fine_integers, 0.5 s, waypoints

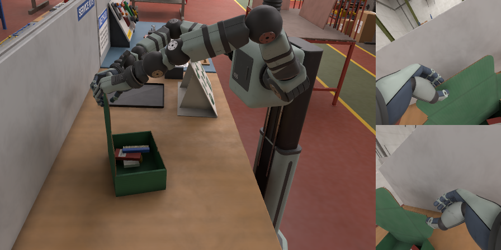R 626 -134 227, 9 94 -34, 100 -10 1, 31, tips 12 17 105, 18 61 106, 3 61 105, -10 62 102. L 633 128 310, 18 -42 -89, -98 -1 -20, 17, tips 13 -24 104, 18 -54 105, 3 -54 105, -10 -53 103. Base. Camera 697 1050 747, -29 -82 -49, -95 30 7
62573,-13443,22734,-15401,-14013,-10904,3104,1246,1718,10483,1794,6056,10561,300,6106,10493,-1044,6159,10216,63254,12835,30999,20107,-20876,6623,1742,1284,-2396,10420,1772,-5414,10512,301,-5383,10517,-1035,-5255,10263,0,0,0

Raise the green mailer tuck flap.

62560,-13470,22755,-15407,-14034,-10902,3085,1251,1721,10486,1792,6075,10564,302,6082,10513,-1046,6143,10213,63509,12258,29884,20011,-20948,6606,771,1300,-3080,10300,1772,-4779,10416,352,-4992,10466,-1035,-5205,10259,-4,-1,4
